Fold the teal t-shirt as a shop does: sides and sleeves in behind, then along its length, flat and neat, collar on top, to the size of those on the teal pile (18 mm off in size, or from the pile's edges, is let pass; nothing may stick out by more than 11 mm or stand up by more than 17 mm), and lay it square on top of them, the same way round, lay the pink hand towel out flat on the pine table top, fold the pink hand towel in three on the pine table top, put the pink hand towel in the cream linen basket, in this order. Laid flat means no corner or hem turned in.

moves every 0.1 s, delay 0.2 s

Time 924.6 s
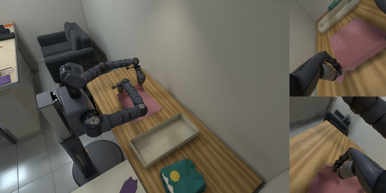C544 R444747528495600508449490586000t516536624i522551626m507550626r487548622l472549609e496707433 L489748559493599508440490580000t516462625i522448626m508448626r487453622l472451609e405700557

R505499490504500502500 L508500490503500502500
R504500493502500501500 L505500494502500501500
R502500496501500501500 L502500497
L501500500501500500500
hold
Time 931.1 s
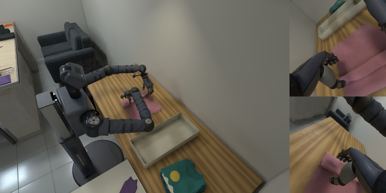C544 R464749502497600504449495586067t515505624i521588625m504587625r487588622l473590609e506709405 L505749531496600505440494580068t515495625i521412625m504412625r487412621l472410609e418702548

R501502507490500494500 L492503502491500494500e482509511
R501503506490500494500 L493503502491500493500
R501504506491500494500 L493505502490500493500
R500505506491500494500 L493505502490500494500
R500505507491500495500 L493506502491500494500
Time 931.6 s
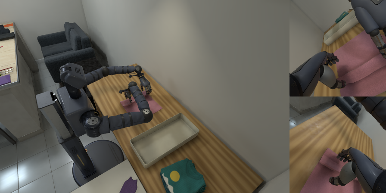C544 R465751505508599486450517585068t515505624i521588625m504588625r487588622l473591609e504701418 L502751532509599488441515579068t515495625i521412625m504412625r487411621l472410609e408709554

R501507506492500496500 L495508501493500495500
R501510505495500497500 L495511501495500497500
R501514504497500497500 L496513500496500497500
R500516503497500498500 L497515500497500497500
R500515502498500499500 L498515501
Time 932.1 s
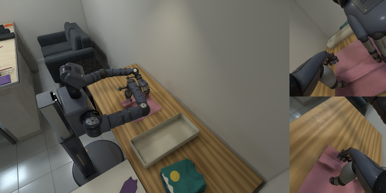C544 R466755508516595472452532582068t515505624i521588625m504588625r487588622l473591609e500699428 L499756532518595474443531576068t515495625i521412625m504412625r487411621l472410609e401717556

R500513501 L499513501
R501510500 L500510500
R500506499 L500507499
R499503499 L500503499
R500501500
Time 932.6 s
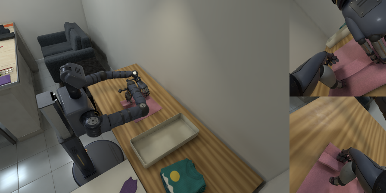C544 R466762509517594470452535581068t515505624i521588625m504588625r487588622l473591609e498702431 L498763532520594472444534575068t515495625i521412625m504412625r487411621l472410609e400722555

L500500500
R500500500 Lt500499500
hold
R500501499 L500500499
R501502498 L501500499
R502501497 L502501498
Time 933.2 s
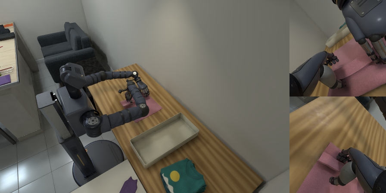C544 R466763509517594470452535581068t515505624i521588625m504588625r487588622l473591609e498703431 L498763532520594473444534575068t515495625i521412625m504412625r487411621l472410609e400723555

R503501496 L502501496
R503501495 L503500495
R503500495m500501501 L504500495
R504500494 L504500495
R504500494i500500501 L503499494
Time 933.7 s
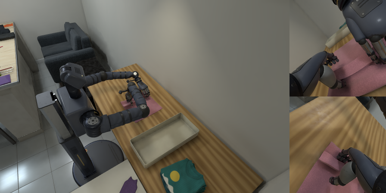C544 R467763507517594470452535581068t515505624i521588625m504588625r487588622l473591609e499703429 L499763531520594473444534575068t515495625i521412625m504412625r487411621l472410609e401723554

R504499495 L504499494t499499499
R504499495e502495497 L504499495
R504498494 L503498495
R503497495m500499500 L503497495
R502497496 L503497495t501501501
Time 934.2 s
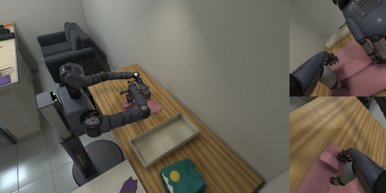C544 R470763504518594470452535581069t515505624i521589626m504589626r487588622l473591609e501702426 L501763528520594473444534575067t515494624i521412625m504412625r487411621l472410609e403723553

R502497496 L502497496
R502498497i500500499 L502498497
R502498498
L500499499
L500499500
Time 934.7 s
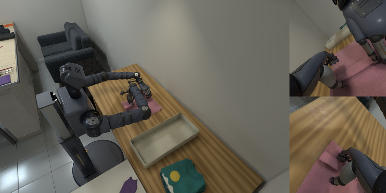C544 R471762502518594470452535581068t515505624i521588626m504588626r487588622l473591609e502701424 L503761525520594473444534575068t515495625i521412625m504412625r487411621l472410609e404722553

hold
hold
L498494502e499495503
L496488505e497490506
L494485509
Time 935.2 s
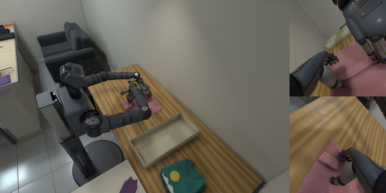C544 R471762502517594470452535581068t515505624i521588625m504588626r487588622l473591609e502701423 L503761526520594472444534575068t515495625i521412625m504412625r487411621l472410609e404722553

L492486511
L488492514
L485498516499500500500
L482500518
L480500518499500499500
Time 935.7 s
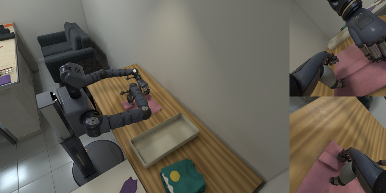C544 R471762502517594470452535581068t515505624i521588625m504588626r487588622l473591609e502701423 L498755532520594472444534575068t515495625i521412625m504412625r487411621l472410609e400718556

L477501518
L474501519
L472501520499500500500e475498509
L470501520e474497509
L470502519e474499507
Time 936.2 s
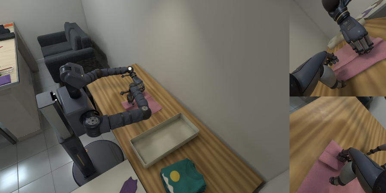C544 R471762502517594470452535581068t515505624i521588625m504588626r487588622l473591609e502701423 L485755542522593471444536575068t515495625i521412625m504412625r487411621l472410609e389720560

L472502518499500500500e476500505
L478501515e481500503
L484501510e487499502
L491501504500501500500e492499501
Le498499501
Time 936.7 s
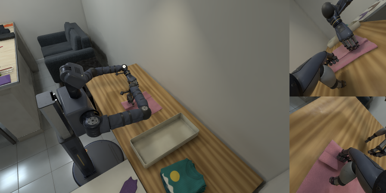C544 R471761502517594470452535581068t515505624i521588625m504588626r487588622l473591609e502701423 L471756551522593470444537574068t515495625i521412625m504412625r487411621l472410609e375719564

L500500500
hold
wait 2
Lt504497500i500496500m500499500
Lt531480499i501484497m500489501r500496500l500499500
Lt552455486i503468490m500468498r499484499l498493497
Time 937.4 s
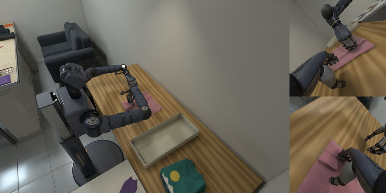C544 R471761502518594470452535581068t515505624i521588625m504588626r487588622l473591609e502701423 L469756552522593470445537575068t515495625i521412625m504412625r487411621l472410609e373719564

Lt550434468i504458481m500448486r497461490l494485493
Lt517426455i504466480m501454481r496455481l490473482
Lt488442462m501473483r496464479l490474480
Lt481467477i501493493m501489491
Lt489488492i501494493m500493493r499492493l497493492
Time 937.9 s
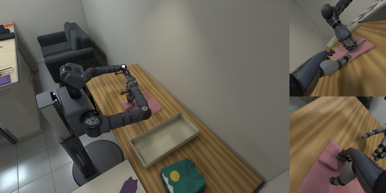C544 R471761502518594470452535581068t515505624i521588625m504588626r487588622l473591609e502701423 L469756552522593470445537575050t576429596i525368608m504361615r485374613l467395602e373719564

Lt495497499l499496496
L498502500m500497497l499496495
L495505500t498499500r500499498
L490509499
L487513499499500499500
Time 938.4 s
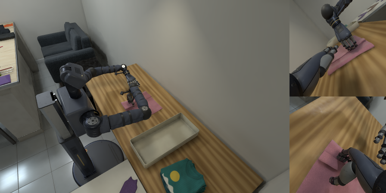C544 R471762502517594470452535581068t515505624i521588625m504588626r487588622l473591609e502701423 L469757552522593470445537575029t556397575i527357597m504347602r482355598l461380589e373719564

L486516498t501500500r500499498
L487518496
L490519495499500500500t499500500
L493519495t497499500
L497520492499500499500r500497497
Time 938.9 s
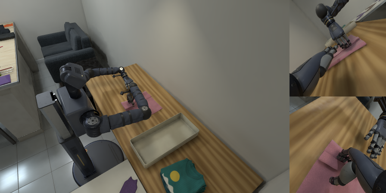C544 R471761502517594470452535581068t515505624i521588625m504588626r487588622l473591609e502701423 L463764551523592469445538574030t557397574i527357597m504347602r482357601l461380589e367722564

L501520487499500499500t499499500
L504519485r500497496e503507497
L504517487r500498497e504506497
L504514490t501500500r500500499e503506497
L502511492r500501501e502505498
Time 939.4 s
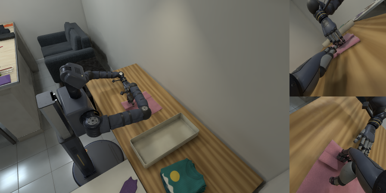C544 R471761502518594470452535581068t515505624i521588625m504588626r487588622l473591609e502701423 L462776545523592467445540574029t555396574i527357597m504347602r482355597l461380589e366727562

L501506495r500501501
L501502498t501501500
Lt499500500
hold
hold
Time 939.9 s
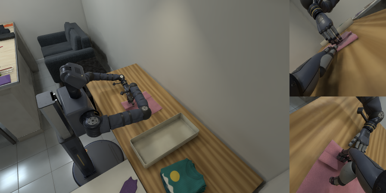C544 R471762502517594470452535581068t515505624i521588625m504588626r487588622l473591609e502701423 L463780542523592467445540574029t556396574i527357597m504347602r482355597l461380588e367729561

L500502500
L500505500
L500506500
L500505500
hold
hold
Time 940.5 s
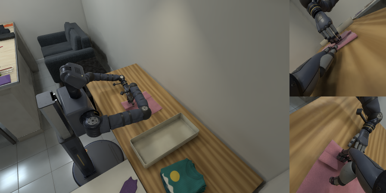C544 R471762502518594470452535581068t515505624i521588625m504588626r487588622l473591609e502701423 L463782542523592468445540574029t555396574i527357597m504347602r482355597l461379588e367729561

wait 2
L500501500
L500502500
hold
L500501500
hold
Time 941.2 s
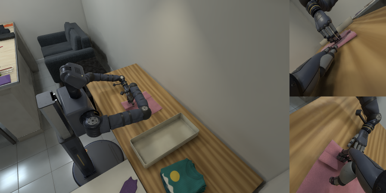C544 R471761502518594470452535581068t515505624i521588625m504588626r487588622l473591609e502701423 L463783542524592467445540573029t555396574i527357597m505347602r482355597l461379588e367730560

L499501500
L499502500
L500501500500500500500
Li500500501
L500501500
hold
